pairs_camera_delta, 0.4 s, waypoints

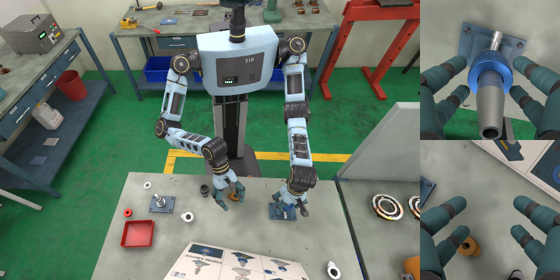R 80 226 780, 30 89 35, -90 38 -21, 47, tips 19 -32 131, 19 32 131, -19 32 131, -19 -32 131. L 303 248 823, 7 61 79, -98 19 -5, 46, tips 19 31 131, 19 -32 131, -19 -31 131, -19 31 131. Base. Camera 923, -7 -60 -79

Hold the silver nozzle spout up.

R: position x=+0 y=+0 z=+0 thumb thumb_x=+0 thumb_y=+0 thumb_z=+0 index index_x=+0 index_y=+0 index_z=+0 middle middle_x=+0 middle_y=+0 middle_z=+0 ring ring_x=+0 ring_y=+0 ring_z=+0 | L: position x=-2 y=-11 z=-18 rotation rx=-10.2 ry=+3.7 rz=+3.5 grip=-11 thumb thumb_x=+0 thumb_y=-6 thumb_z=+0 index index_x=+0 index_y=+9 index_z=-1 middle middle_x=+0 middle_y=+9 middle_z=-1 ring ring_x=+0 ring_y=-8 ring_z=-1 | base forward=+0 left=+0 turn_left=+0.0
